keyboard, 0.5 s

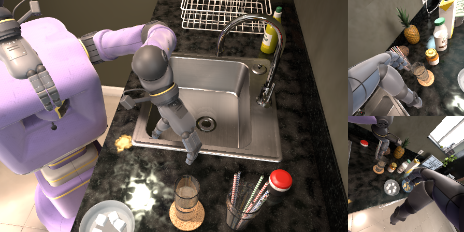R -284 417 443, 0 100 0, 60 0 -80, 83, tips 17 -11 104, 26 92 107, 7 92 107. L -6 543 382, -15 99 -5, -83 -9 55, 83, tips 17 11 104, 26 -91 107, 7 -91 107. Camera 1700, -1 75 66, 100 1 0

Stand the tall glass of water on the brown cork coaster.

L> r1 w2
